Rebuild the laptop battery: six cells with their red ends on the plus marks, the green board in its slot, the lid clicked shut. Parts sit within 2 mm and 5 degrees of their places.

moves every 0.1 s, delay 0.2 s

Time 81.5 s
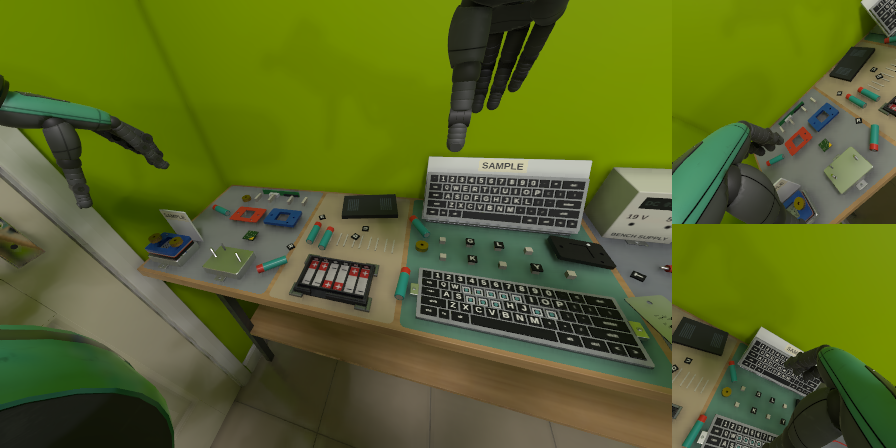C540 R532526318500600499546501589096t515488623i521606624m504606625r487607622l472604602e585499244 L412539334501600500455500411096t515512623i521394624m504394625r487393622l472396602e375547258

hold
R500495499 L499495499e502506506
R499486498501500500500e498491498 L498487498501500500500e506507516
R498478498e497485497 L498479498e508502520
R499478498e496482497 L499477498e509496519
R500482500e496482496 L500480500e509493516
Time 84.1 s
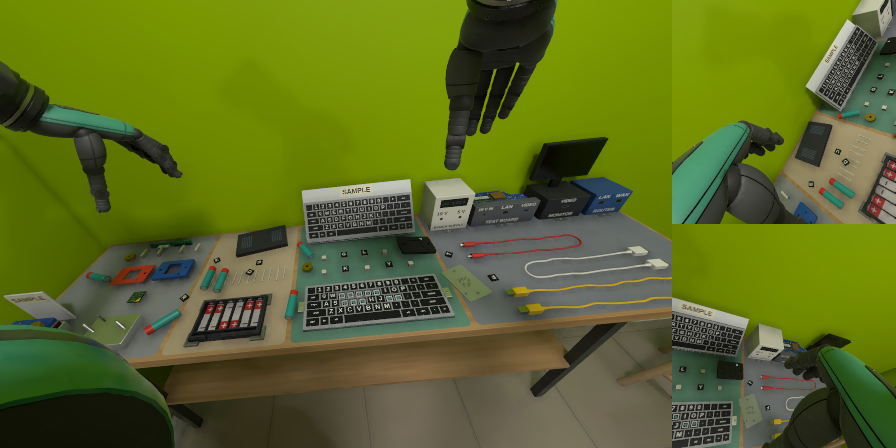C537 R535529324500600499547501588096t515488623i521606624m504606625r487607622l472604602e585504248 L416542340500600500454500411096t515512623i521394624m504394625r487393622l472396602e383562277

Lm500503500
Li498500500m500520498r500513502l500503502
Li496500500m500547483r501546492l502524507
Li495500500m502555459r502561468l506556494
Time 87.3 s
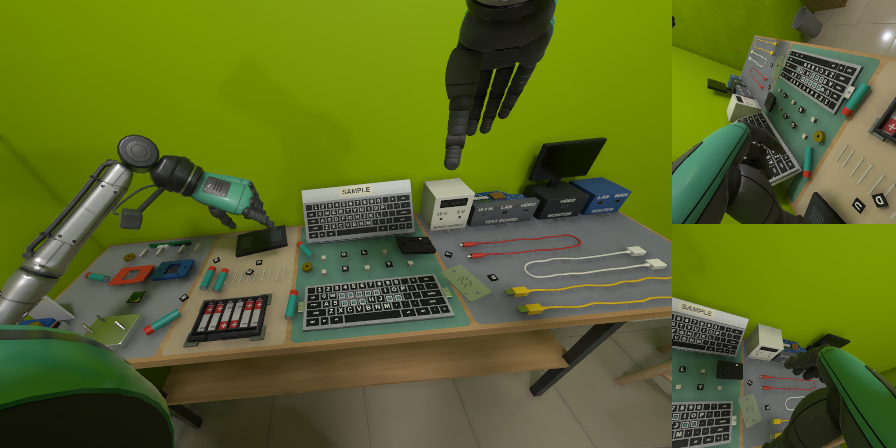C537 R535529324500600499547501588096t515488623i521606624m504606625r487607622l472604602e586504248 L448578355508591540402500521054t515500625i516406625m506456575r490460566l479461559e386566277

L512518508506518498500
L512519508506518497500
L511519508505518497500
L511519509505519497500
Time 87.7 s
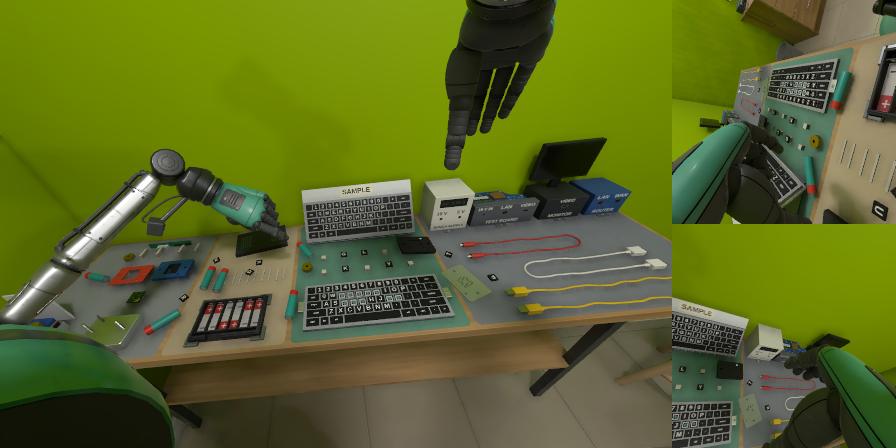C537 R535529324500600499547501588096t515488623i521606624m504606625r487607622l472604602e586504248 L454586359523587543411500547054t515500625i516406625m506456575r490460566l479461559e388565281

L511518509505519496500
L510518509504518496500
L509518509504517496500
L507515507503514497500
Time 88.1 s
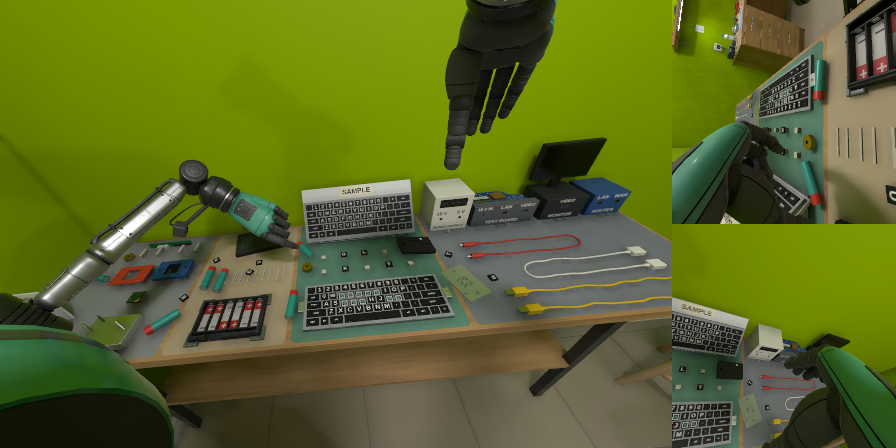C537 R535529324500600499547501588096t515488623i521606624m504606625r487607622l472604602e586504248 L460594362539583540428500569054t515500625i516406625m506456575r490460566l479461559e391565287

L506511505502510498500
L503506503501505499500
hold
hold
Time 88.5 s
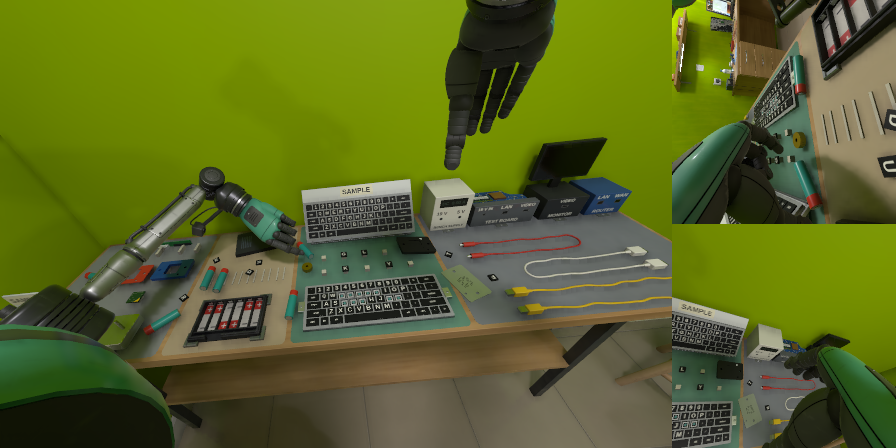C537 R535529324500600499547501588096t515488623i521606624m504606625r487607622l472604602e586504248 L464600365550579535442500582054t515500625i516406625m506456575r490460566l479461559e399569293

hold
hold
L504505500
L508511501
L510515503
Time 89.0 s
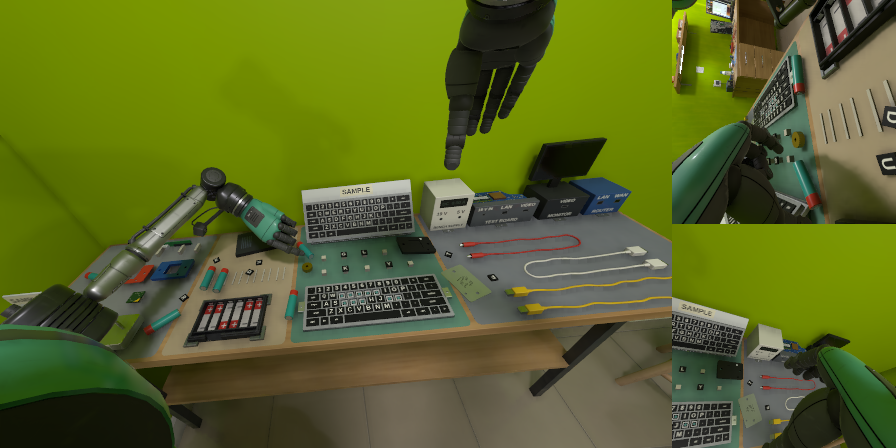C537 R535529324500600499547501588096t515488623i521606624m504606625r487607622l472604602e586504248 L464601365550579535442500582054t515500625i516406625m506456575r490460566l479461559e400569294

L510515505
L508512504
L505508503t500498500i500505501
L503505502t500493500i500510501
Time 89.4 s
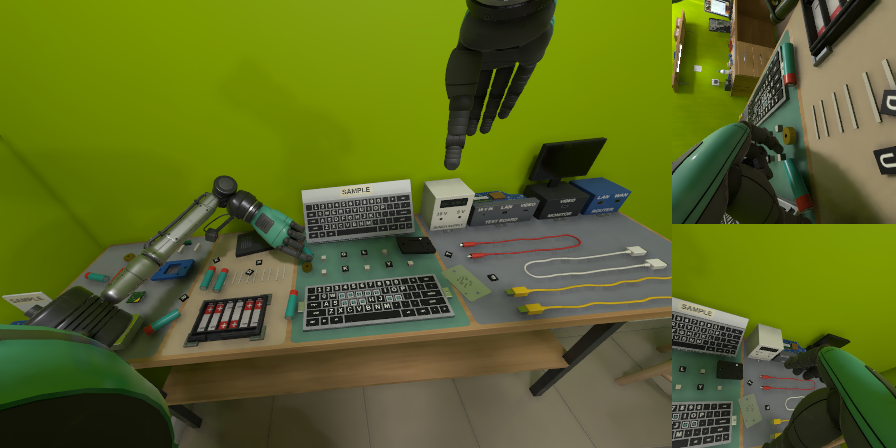C537 R535529324500600499547501588096t515488623i521606624m504606625r487607622l472604602e586504248 L468607366550579535442500582054t515500625i516406625m506456575r490460566l479461559e403572295

Lt500489500i500513500
Lt500489500
L500500500t500498500i499500500m500500499
Lt500493500i500505500m500500497r500500498l500500499
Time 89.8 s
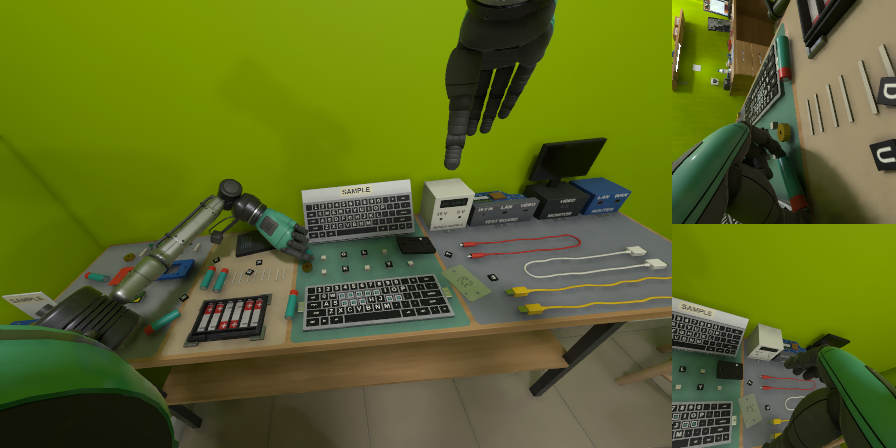C537 R535529324500600499547501588096t515488623i521606624m504606625r487607622l472604602e586504248 L469609367550579535442500582042t515493625i516416626m506456575r490460566l479461559e405574296

L499499499t500488500i501512500r500500497l500500497
L497494497500498500500i501513499m500500497r500500497
L495489495500495501500t500486499i501515499m500500497r500500497l501500497
L496488495499490502500m500500497r500500497
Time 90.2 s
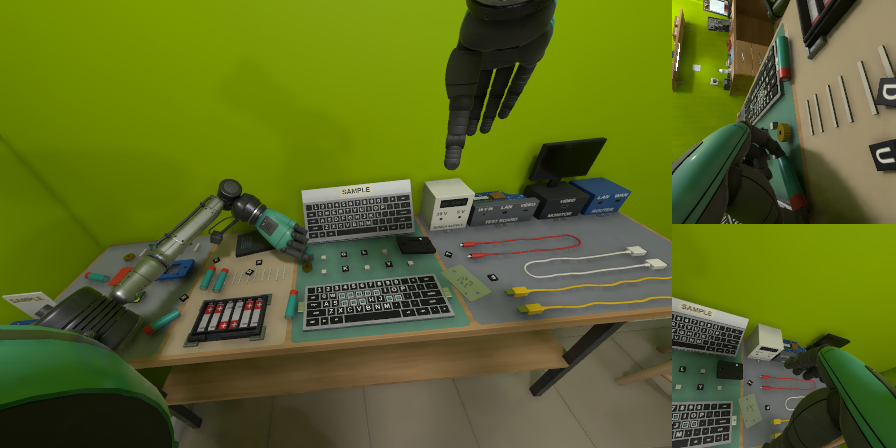C537 R535529324500600499547501588096t515488623i521606624m504606625r487607622l472604602e586504248 L469609367550579535442500582041t515492625i515416626m506456572r490460564l479461557e404573296

L498490495497486502500t501485499m500500497r500500497l501499498
L499491495497484503500m500500497r500500497l500500498
L499491496497483503500
L500491496496482503500m500500497r500499497l500500498
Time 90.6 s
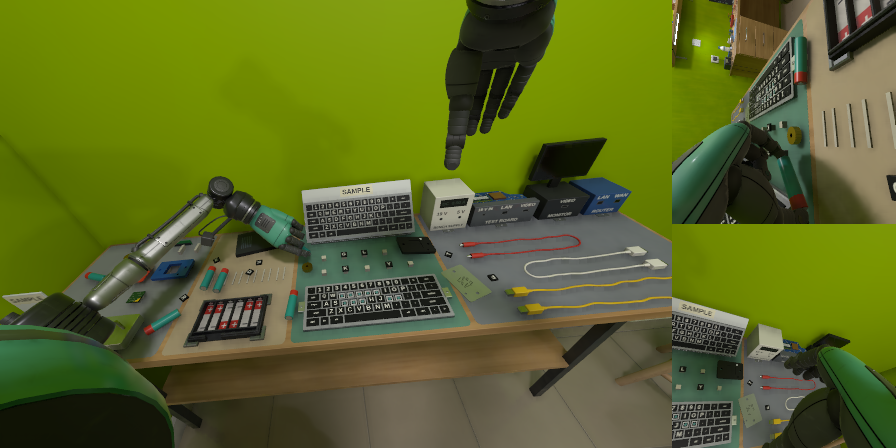C537 R535529324500600499547501588096t515488623i521606624m504606625r487607622l472604602e586504248 L467605365541582541429500571040t515492625i515417626m506456568r490460560l479460554e399571292

L500491496496482502500
L501491496496483502500m500500497e488487492
L501491496496483502500m500499498r500499499l500499499
L501491496496483502500
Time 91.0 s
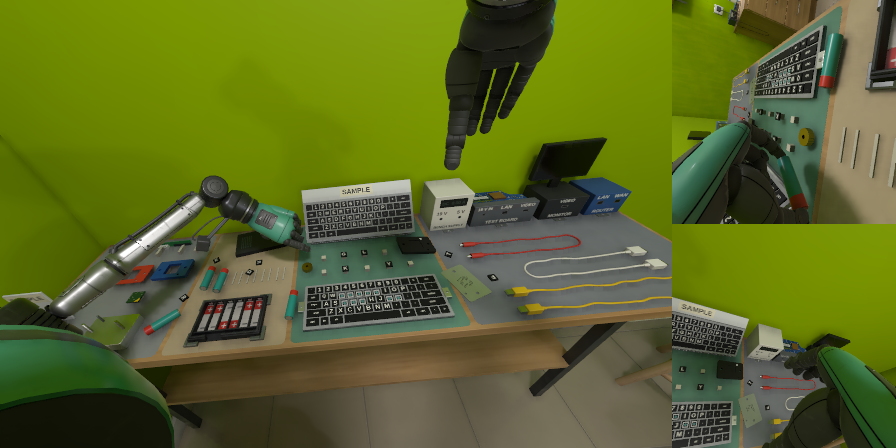C537 R535529324500600499547501588096t515488623i521606624m504606625r487607622l472604602e586504248 L466601364526586545413500550040t515492625i515417626m506456565r490459557l479460552e393567287

L502491497496482501500
L503491497496482501500m500500499r499499499l500499499
L503491497495482501500
L503491497495482500500
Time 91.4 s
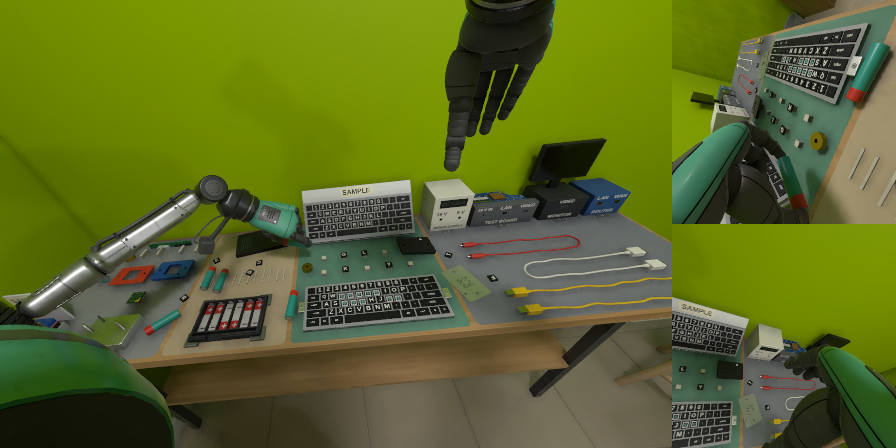C537 R536530324500600499547501588096t515488623i521606624m504606625r487607622l472604602e586504248 L466598363512589544403500525041t515492625i515417626m506455563r490459557l478459551e389562285

L503491498496483500500
L504491498496483500500
L504491498495482499500
L504492498495482499500e498486504
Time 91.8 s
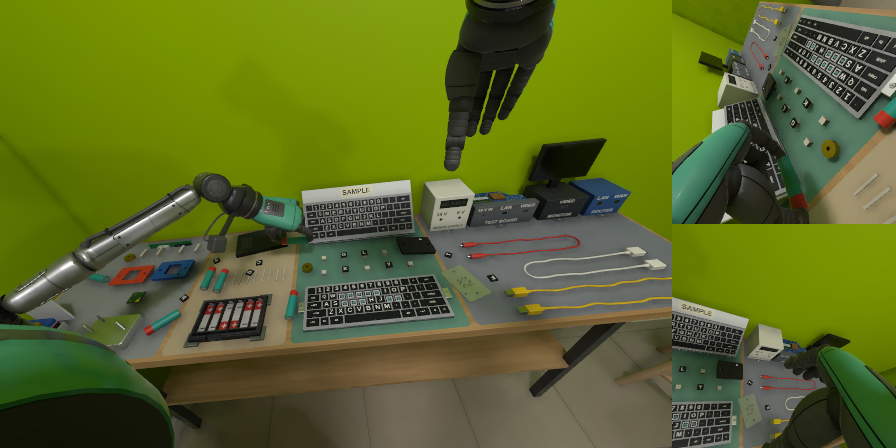C537 R536530324500600499547501588096t515488623i521606624m504606625r487607622l472604602e586504248 L467594361500592539400500499041t515492625i515417626m506455562r490458556l478458551e387559284

L504492498495482499500
L505492498496482499500
L505491499496482498500
L505492499496482498500e502492506
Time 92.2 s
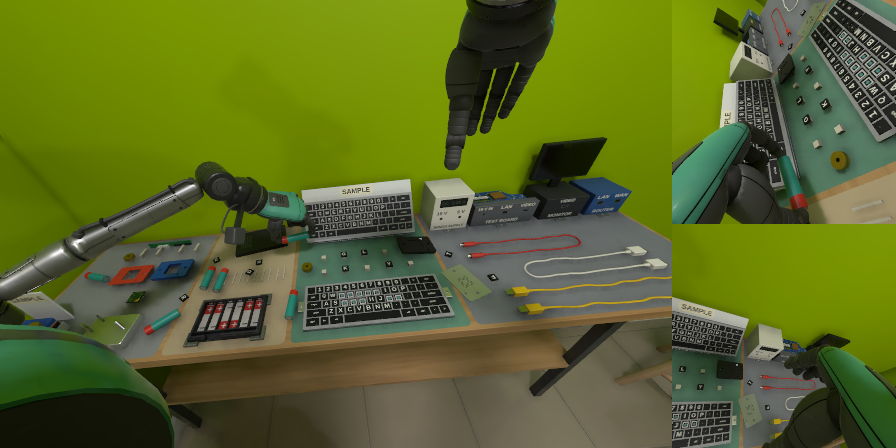C537 R535529324500600499547501588096t515488623i521606624m504606625r487607622l472604602e586504248 L468591360491595530404500473041t515492625i515417626m506455562r490458556l478458551e386552286

L505492499496482498500e505506506
L506492499496482497500
L505493499496482497500
L505494499496483497500
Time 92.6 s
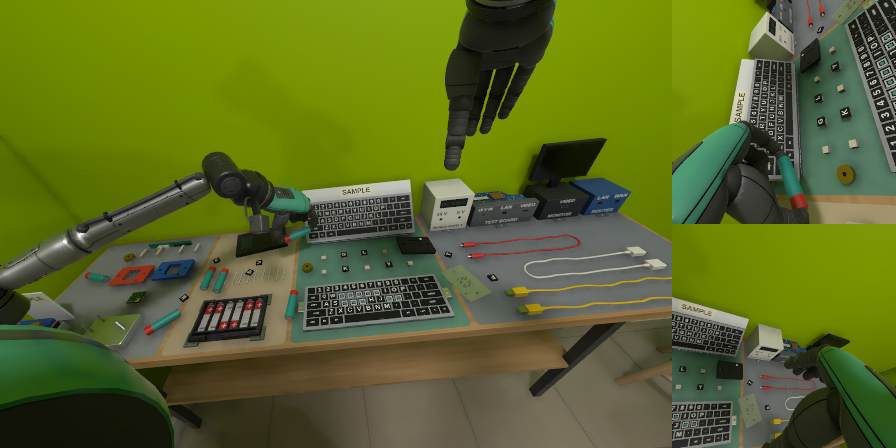C537 R535529324500600499547501588096t515488623i521606624m504606625r487607622l472604602e586504248 L470588360487597522414500448041t515492625i515417626m506455562r490458556l478458551e387550289

L506494499497485497500
L504495500498488498500
L503496500499491498500
hold
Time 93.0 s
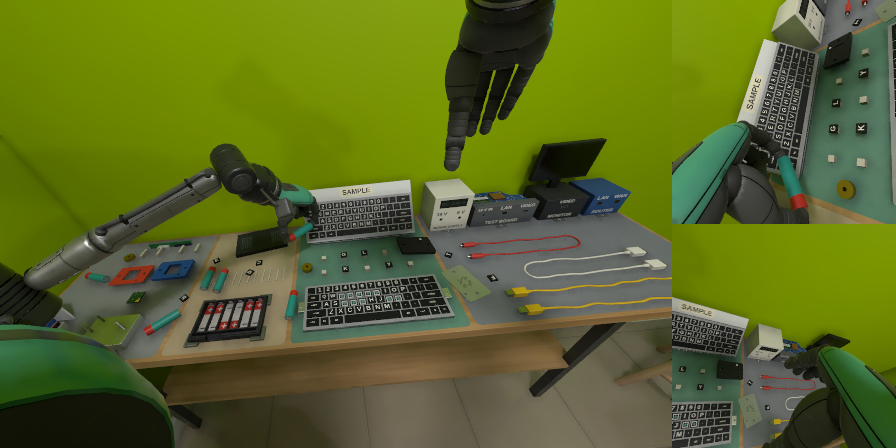C537 R536530324500600499547501588096t515488623i521606624m504606625r487607622l472604602e586504248 L473585359487598513429500430041t515492625i515417626m506455562r490458556l478458551e391555292

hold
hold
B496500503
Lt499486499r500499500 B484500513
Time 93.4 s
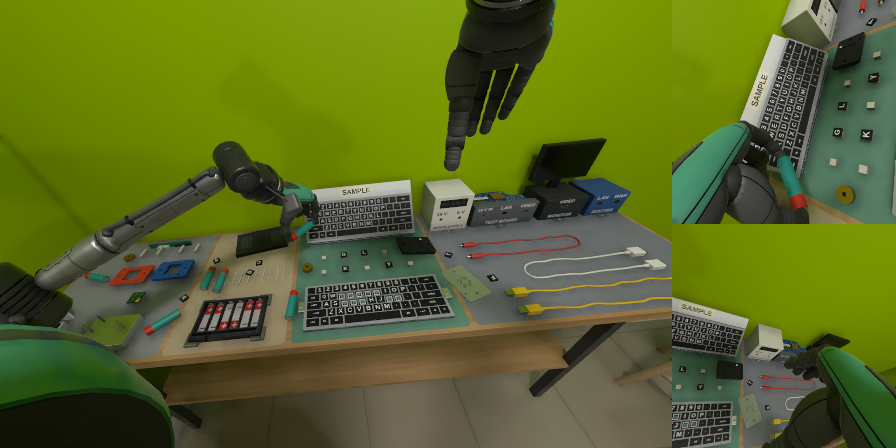C537 R536529324500600499547501588096t515488623i521606624m504606625r487607622l472604602e586504248 L474585359488599512433500426041t515492625i515417626m506455562r490458556l478458551e392557293

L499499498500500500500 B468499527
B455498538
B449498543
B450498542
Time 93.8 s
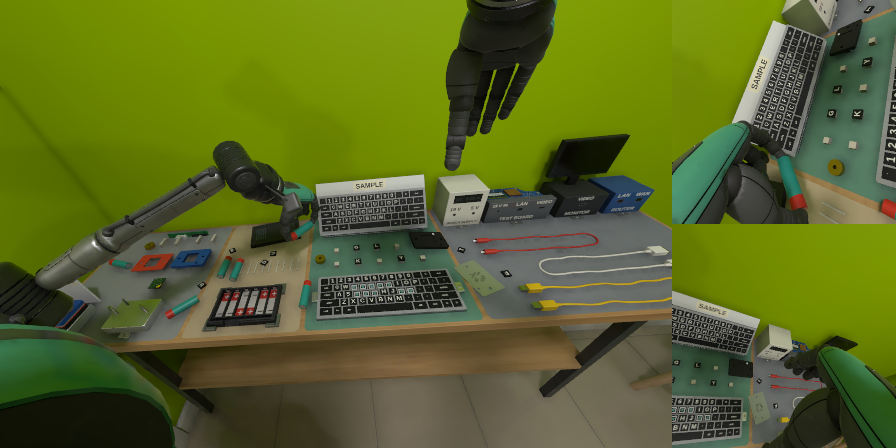C537 R535530324499600499547502588096t515488623i521606624m504606625r487607622l472604602e587504247 L473585358487599511433499426041t514492625i515417626m506455562r490457556l478458551e394557295

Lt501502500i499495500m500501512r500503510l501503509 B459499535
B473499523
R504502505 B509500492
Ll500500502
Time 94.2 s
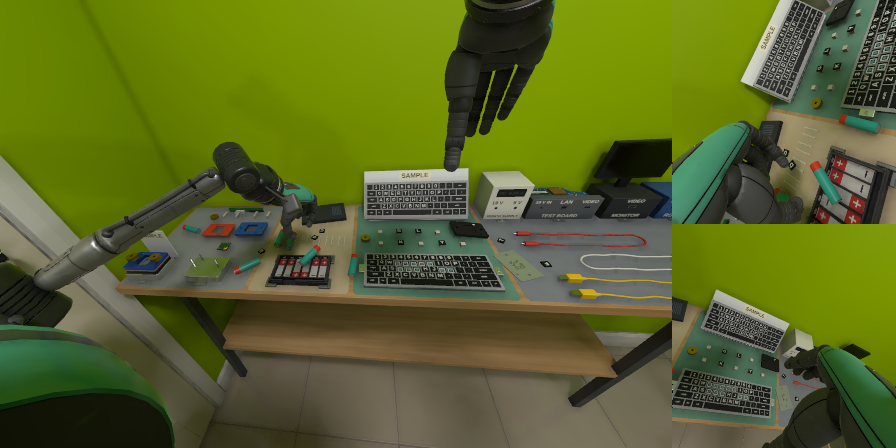C537 R536529324500600500547500588096t515488623i521606624m504606625r487607622l472604602e588505250 L474584359488599512433501426026t515482624i515425625m506457569r490460561l479461555e395557296

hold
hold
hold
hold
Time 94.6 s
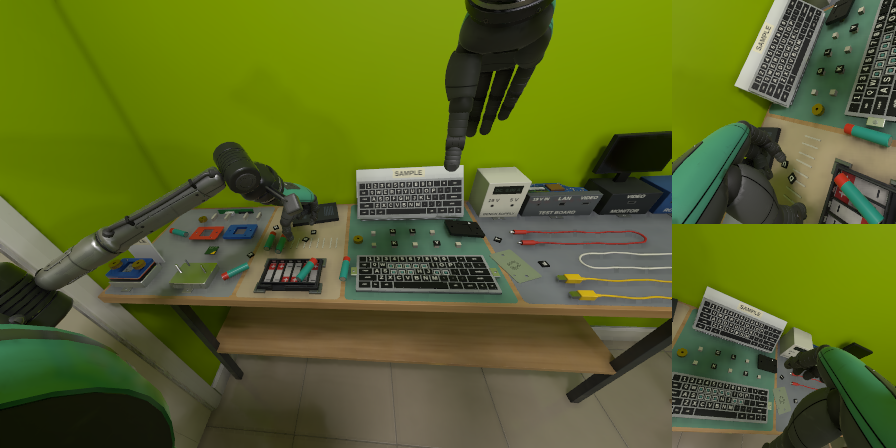C538 R535531324499600498547502588096t515488623i521606624m504606625r487607622l472604602e584504244 L473586358487599510433499426033t515486624i515420625m506456574r490460566l479461559e390556289

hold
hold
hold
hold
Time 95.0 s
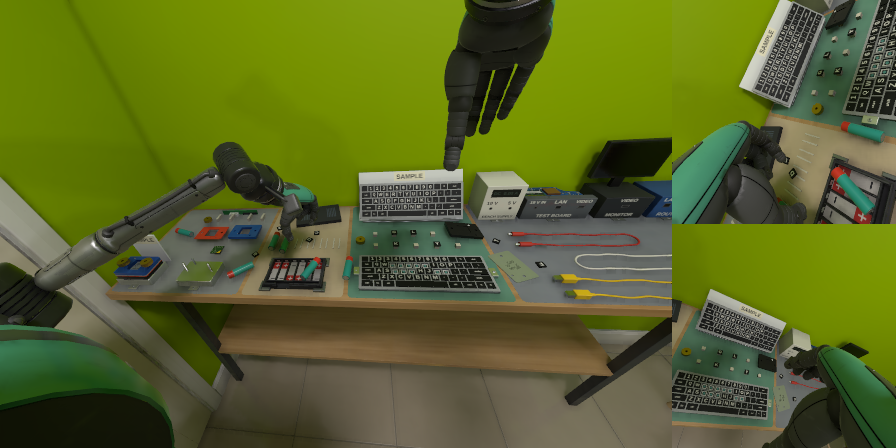C537 R535529324500600500547500588096t515488623i521606624m504606625r487607622l472604602e586504249 L474585359488599512433500426034t515486624i515420625m506456574r490460566l479461559e393557293

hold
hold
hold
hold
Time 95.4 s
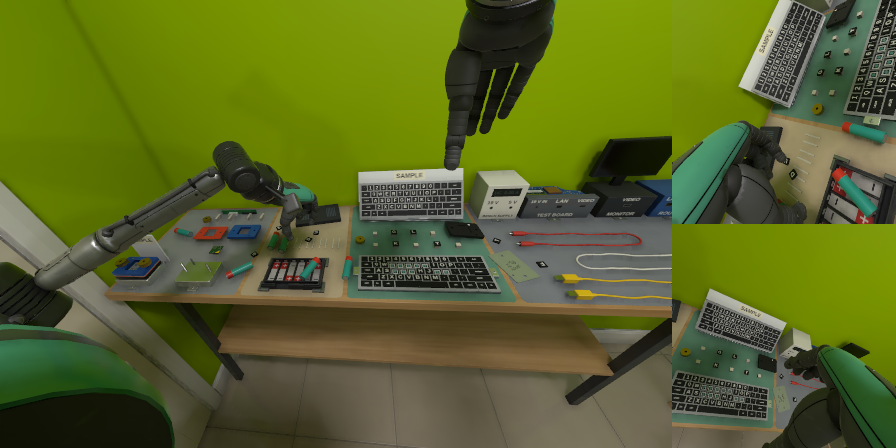C537 R535529324500600499547500588096t515488623i521606624m504606625r487607622l472604602e586504249 L474584359488599512433500426034t515486624i515420625m506456574r490460566l479461559e393557293

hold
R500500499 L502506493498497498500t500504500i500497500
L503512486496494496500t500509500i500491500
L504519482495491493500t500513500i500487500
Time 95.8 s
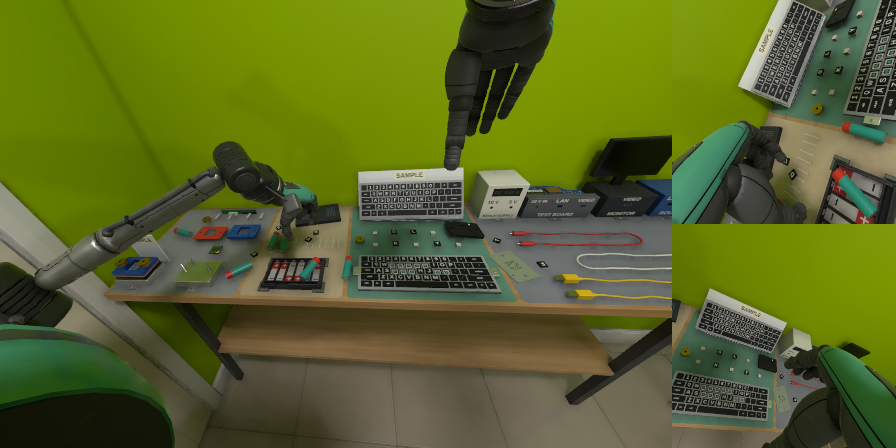C537 R535529324500600499547501588096t515488623i521606624m504606625r487607622l472604602e586504248 L474585359488599511433500425034t515487624i515420625m506456574r490460566l479461559e392557293

L505523481495490492500
L504522485496491493500
L502517492497493495500
L501509497
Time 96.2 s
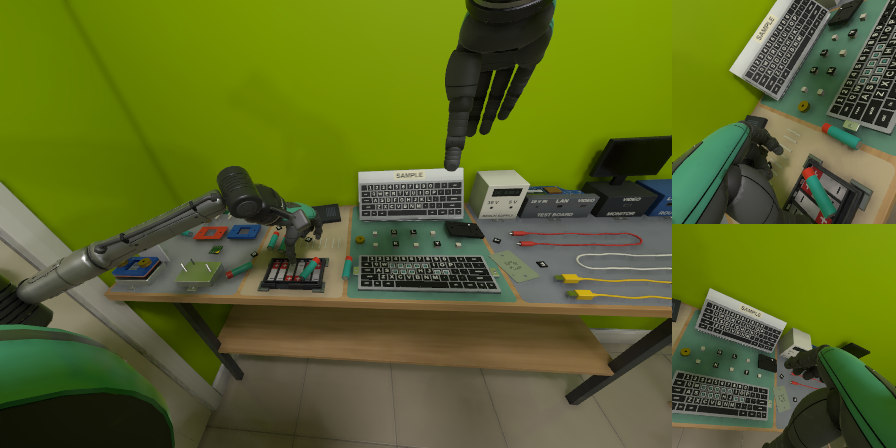C537 R536530324500600499547501588096t515488623i521606624m504606625r487607622l472604602e586504248 L476594351497600503444500417053t515499624i515407625m506456574r490460566l479461559e389556289

L500502499
hold
hold
hold
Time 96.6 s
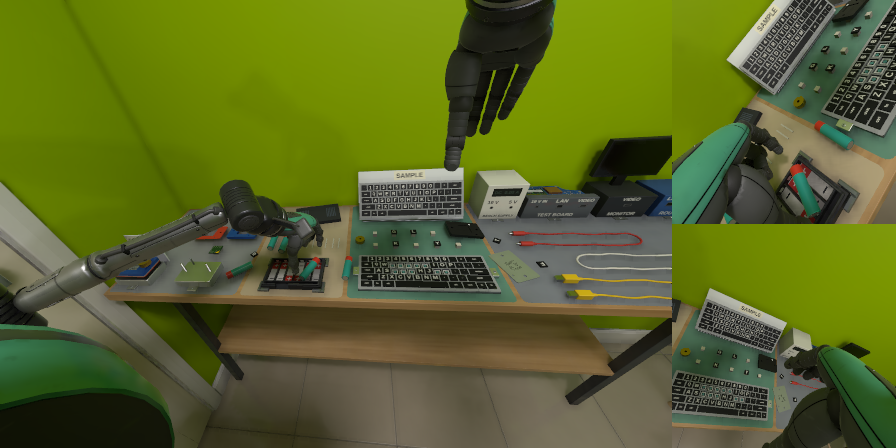C537 R536530324500600499547501588096t515488623i521606624m504606625r487607622l472604602e586504248 L476597349500600501448501415054t515500624i515406625m506456574r490460566l479461559e388557287

L499510500499500500500
L498519499499499500500
L499520499
L500515500t500497500i500503500
L500509500t500491500i500508500
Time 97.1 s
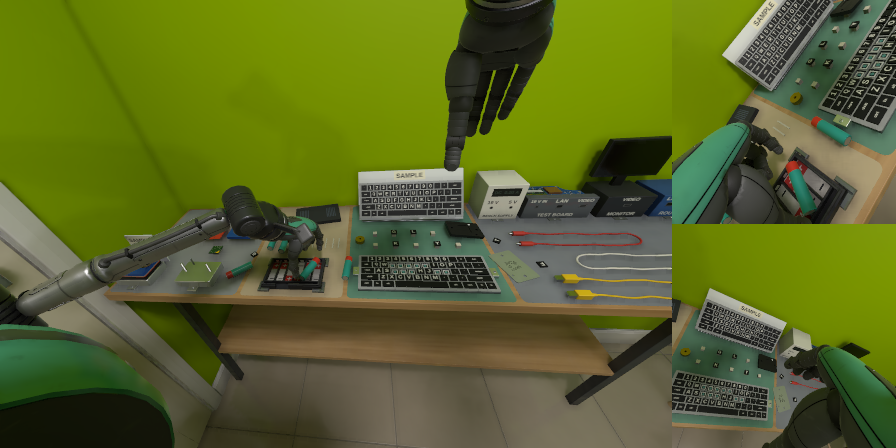C537 R536530324500600499547501588096t515488623i521606624m504606625r487607622l472604602e586504248 L476601349500600499448500414054t515500624i515406625m506456574r490460566l479461559e388558287

L500503500t500488500i500512500
Lt500498500i500502500
L500500500t500494500i501506500m500500499r500499499l500499499
Lt500489500i501511500m500500497r500500497l501500497
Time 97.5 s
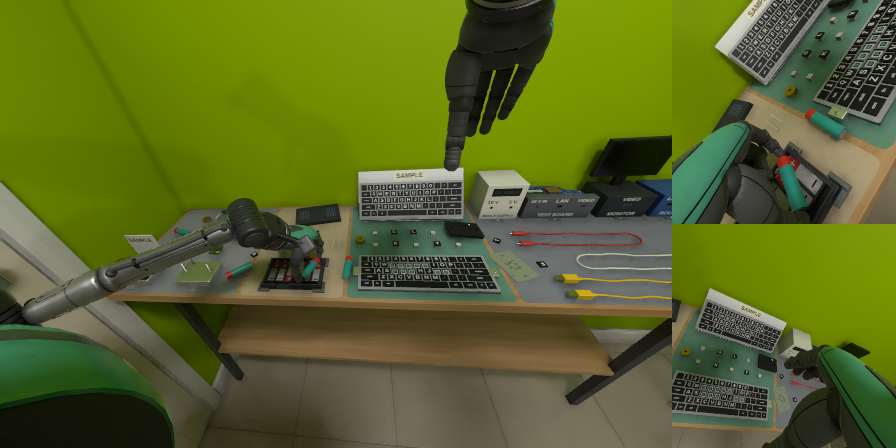C537 R536530324500600499547501588096t515488623i521606624m504606625r487607622l472604602e586504248 L475606349500600500449500414043t515493624i515414625m506456574r490460566l479461559e389560286

L500499500t501485499i501515499l501499497
L500493500500499500500i501513499m500500497r500500497
L500487500500496500500t501484499i501515499m500500497r500500497l501500498
L500487500500491500500m500500497l500500498
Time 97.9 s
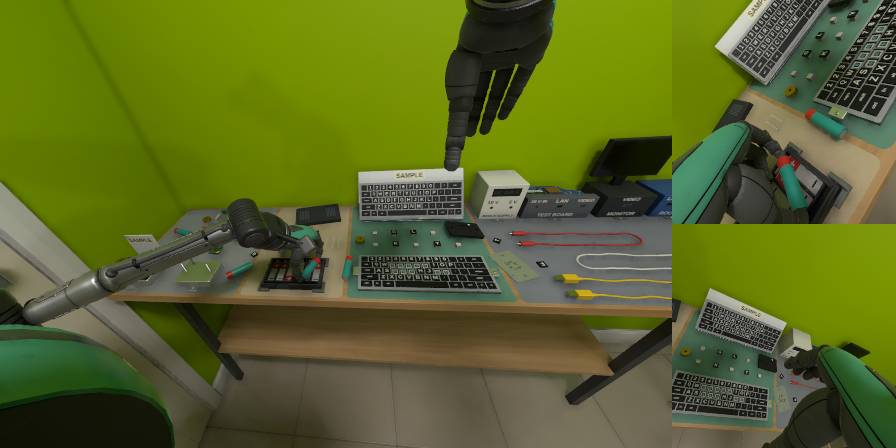C537 R536530324500600499547501588096t515488623i521606624m504606625r487607622l472604602e586504248 L475606349500600500449500414040t515491625i515416626m506456572r490460563l479461557e389560286

L499490500500486500500m500500497r500500497l500500498
L499491501500483500500
L499491501499483501500t501485499m500500497r500499497l500499498
L498492501499484501500
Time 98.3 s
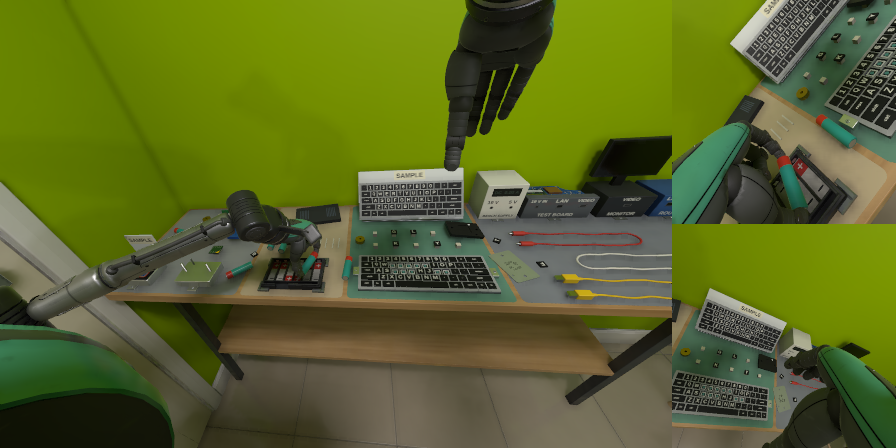C537 R536530324500600499547501588096t515488623i521606624m504606625r487607622l472604602e586504248 L475601349500600499460500408040t515491625i515416625m506456568r490460560l479460555e390561287

L498493501499485500500m500500497r500499498l500499498
L498495502500489500500
L498498502500493500500
L499499501500496500500m500499498r500499499l500499499
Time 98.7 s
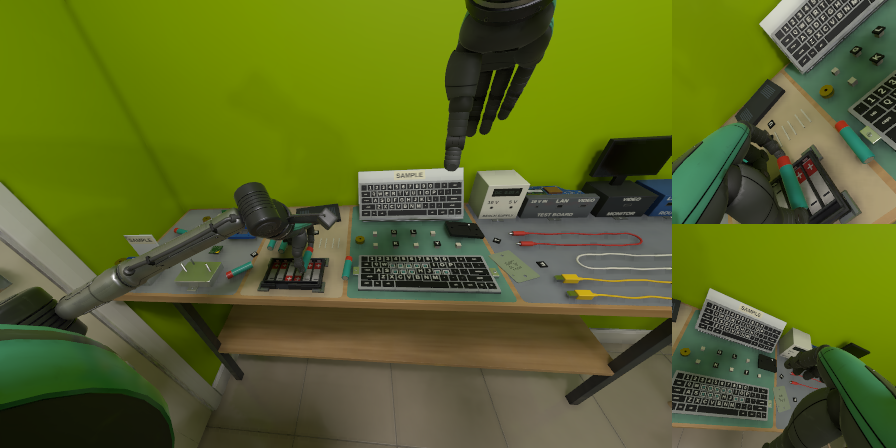C537 R536530324500600499547501588096t515488623i521606624m504606625r487607622l472604602e586504248 L475598350500600498483498401040t515491625i515416625m506456565r490459558l478459552e394566290

hold
hold
Lr500499499
L500501500
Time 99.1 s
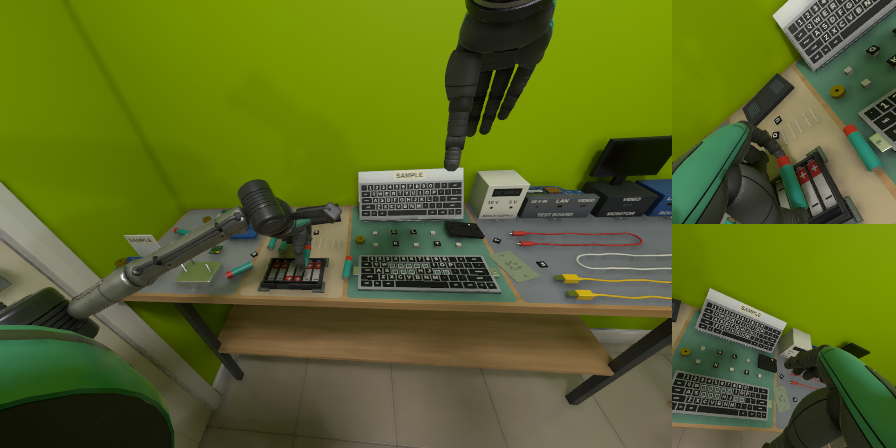C537 R535530324500600499547501588096t515488623i521606624m504606625r487607622l472604602e586504248 L474597350500600498490498401040t515491625i515416625m506455562r490458556l478458551e396567291

L499508500
L499515499
L499517499
L499515499
L499512500
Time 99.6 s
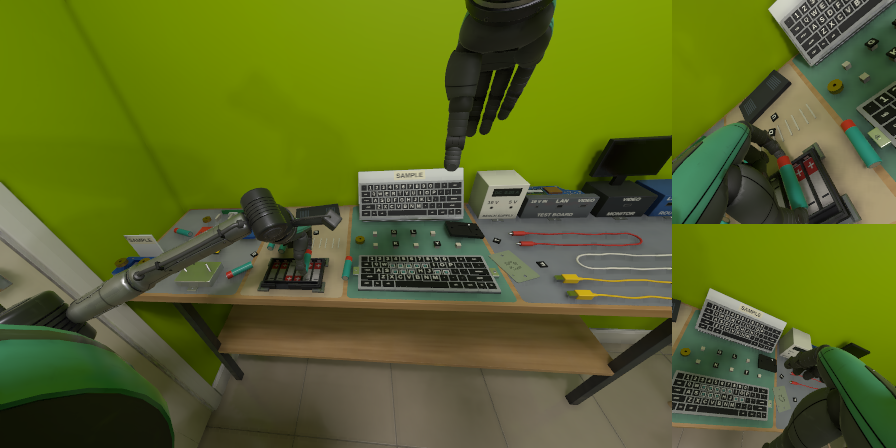C537 R536530324500600499547501588096t515488623i521606624m504606625r487607622l472604602e586504248 L474602350500600498490498401040t515491625i515416625m506455562r490457556l478458551e395568290

L500509500t501489499i501511499
Lt500496500i500504500
L500501500t500501500i500499500
Lt500501500i500499500
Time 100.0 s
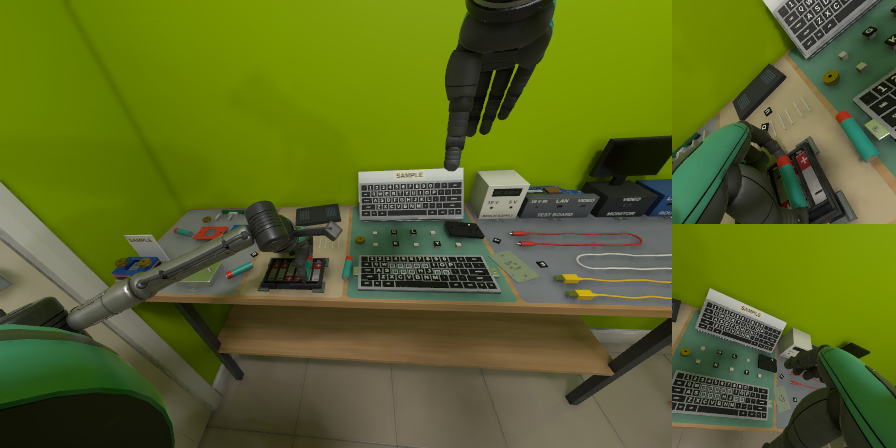C537 R536530324500600499547501588096t515488623i521606624m504606625r487607622l472604602e586504248 L474606350500600498490498401041t515491624i515416625m506455562r490457556l478458551e395569289

Lt500502500i500498500
Lt500502500i500498500
Lt500504500i500496500
L500500499t500505500
Lt500505500
hold
L500499499t500508500i500498500m500501502r500501502l500501501
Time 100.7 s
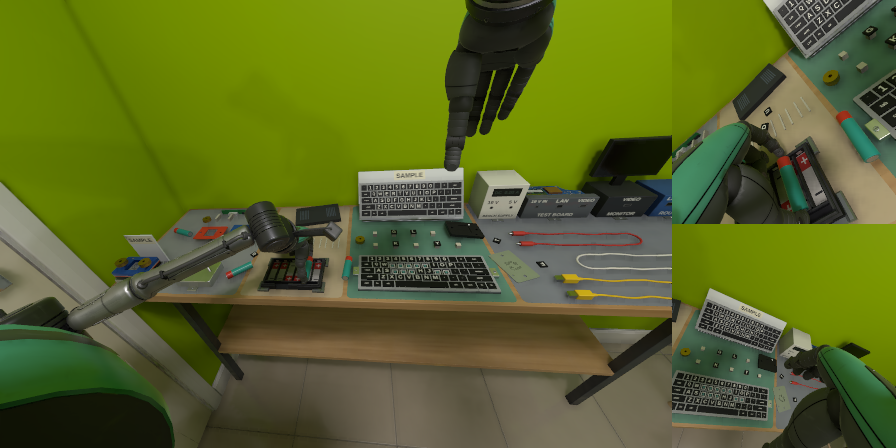C537 R536530324500600499547501588096t515488623i521606624m504606625r487607622l472604602e586504248 L474606350500600498490498401046t515494625i515410625m506455562r490457556l478458551e395569289

L500491499t500511499i500496500m500501506r500503503l500500503
L500484496t500512499m500502507r500502506l500501504
L499487485501501500500t500504499m500501507r500501504l501503504
L498495472502502500500t500498500m500500506r500500503l501502505
L497500466r500500502
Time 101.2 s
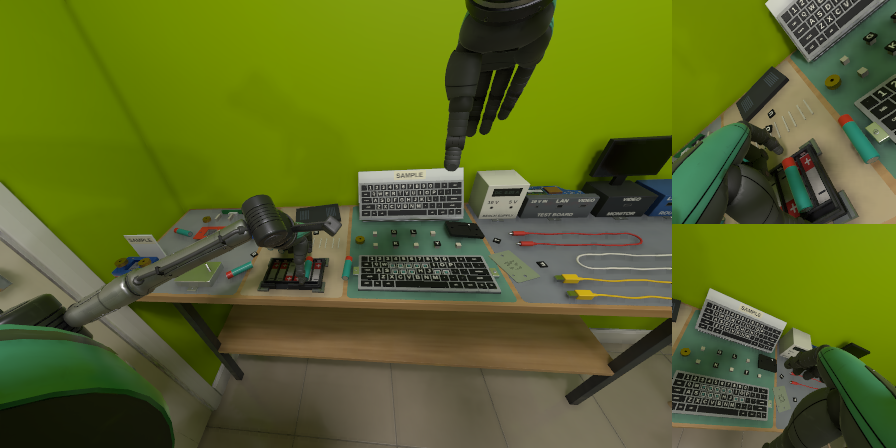C537 R536530324500600499547501588096t515488623i521606624m504606625r487607622l472604602e586504248 L474602349500600498490498401057t515504624i515407625m506457569r490460560l478459554e395568289

L497501468t500498500r500500502
L498502480500500500500m500500501r500500502l500500502e491488494
L499503492t500499500r500500502e496494498
Lr500500502e499499499
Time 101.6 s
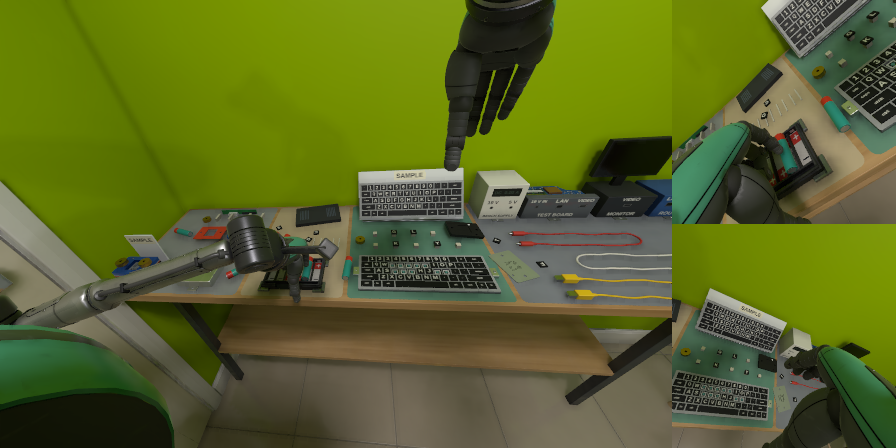C537 R536529324500600499547501588096t515488623i521606624m504606625r487607622l472604602e586504248 L472602336500600500488500401055t515501624i515406625m506457573r490460563l479461558e388562285

hold
hold
L500500499
hold
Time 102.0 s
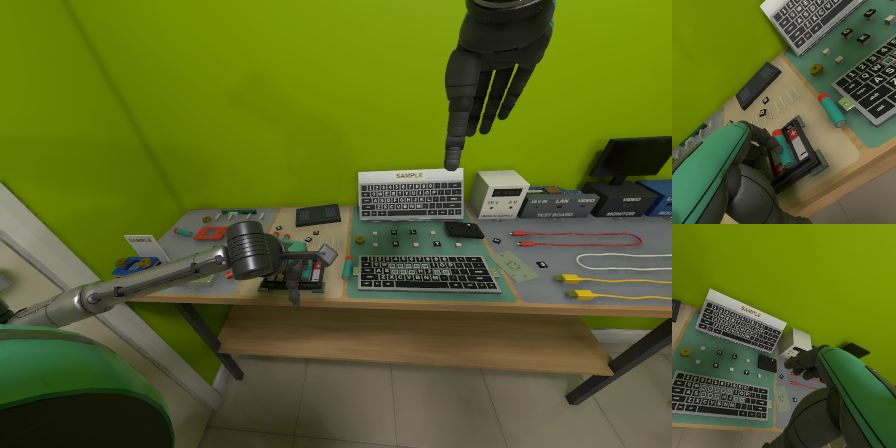C537 R536530324500600499547501588096t515488623i521606624m504606625r487607622l472604602e586504248 L472603335500600500489500401054t515501624i515406625m506457574r490460565l478461560e387560284

hold
L500501500
L500504500
L500506500
L500508500
L500509500
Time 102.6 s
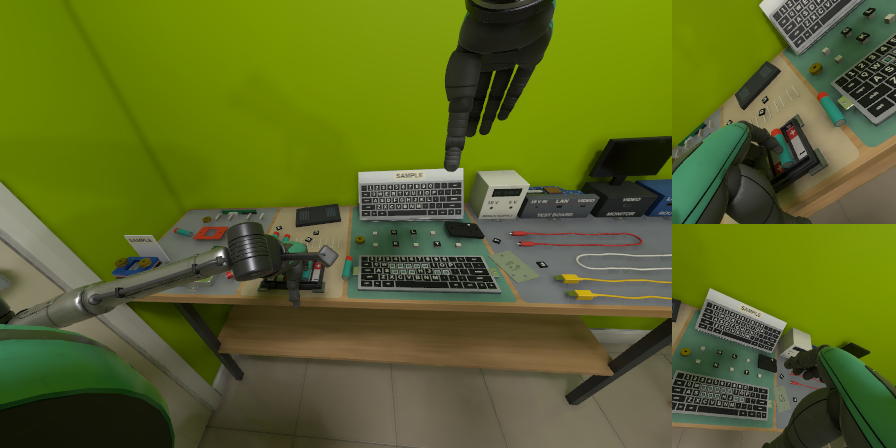C537 R536530324500600499547501588096t515488623i521606624m504606625r487607622l472604602e586504248 L472604335500600500488500401054t515501624i515407625m506457574r490460565l478461560e387561284

L500510500
L499511500i501498500
L498512500
L498512500
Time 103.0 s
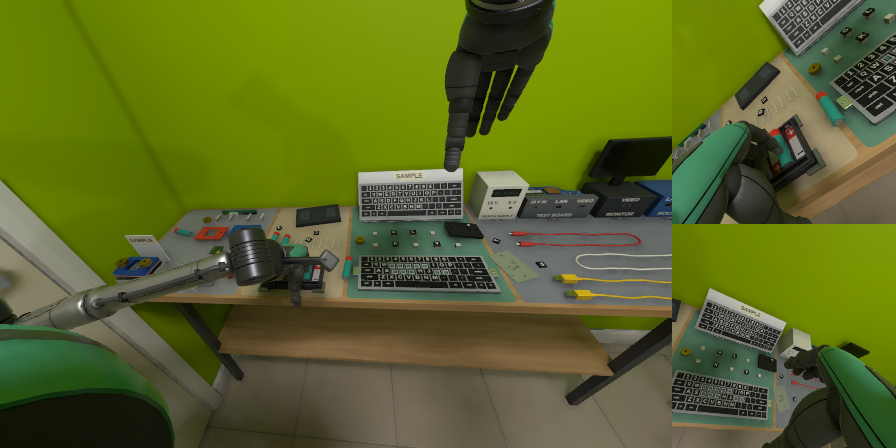C537 R536530324500600500547500588096t515488623i521606624m504606625r487607622l472604602e586504249 L473605336501600502488502401054t515501624i514407625m506457574r490460565l478461560e388562284

hold
hold
Li502499500
hold
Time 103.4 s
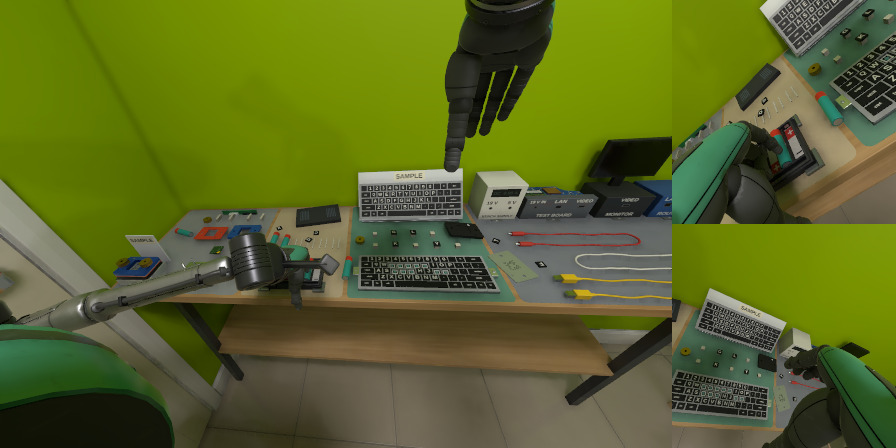C537 R536530324500600500547500588096t515488623i521606624m504606625r487607622l472604602e586505249 L473606336501600504488504401054t515501624i514406625m506457574r490460565l478461560e387562284

L498504501i503499501
L497494502495498501500
L493480507496494500500
L488465513498490499500i500501500
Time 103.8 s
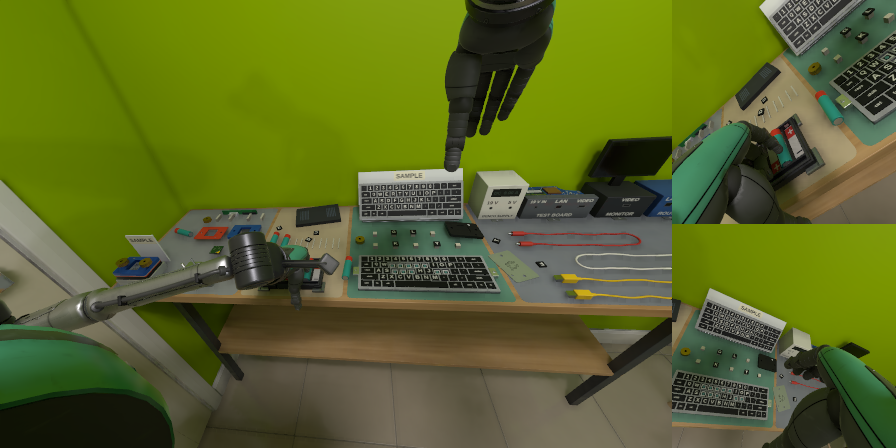C537 R536530324500600499547500588096t515488623i521606624m504606625r487607622l472604602e586504249 L472605335500600502489502401054t515501624i516405625m506457574r490460565l478461560e387561284

L480463520499488499500i498501499
L473470528500487499500
L468480534500487499500i499500500
L466488537500487499500
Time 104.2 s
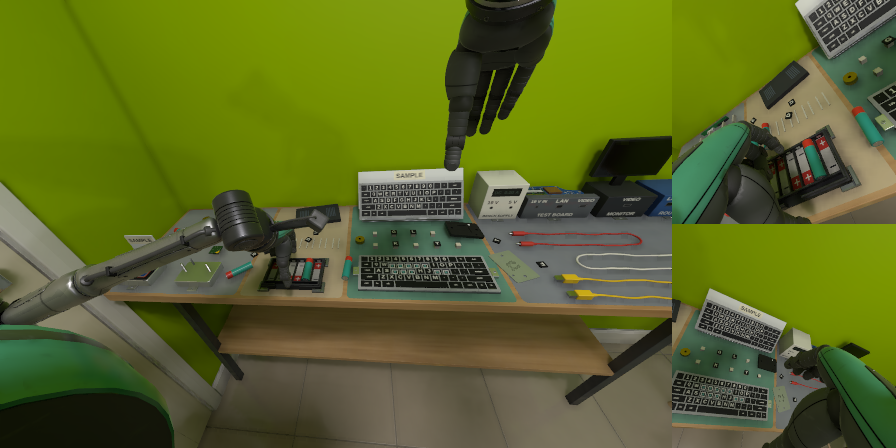C537 R535529324500600499547501588096t515488623i521606624m504606625r487607622l472604602e586504248 L466592342501600500504500400054t515500624i516406625m506457574r490460565l478461560e388559285

L465492538501486499500
L465493538501486499500e499493503
L465493537501487499500
L467494535501487499500
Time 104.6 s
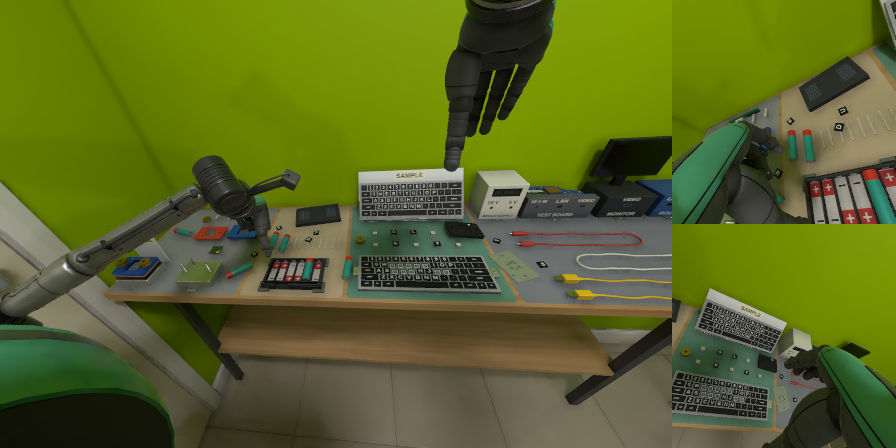C537 R536530324500600499547501588096t515488623i521606624m504606625r487607622l472604602e586504248 L451587358504600500524500403054t515500624i515406626m506457574r490460565l478461560e388559285

L473495530501489500500
L480496522501492500500
L487497512501495500500
L495499505
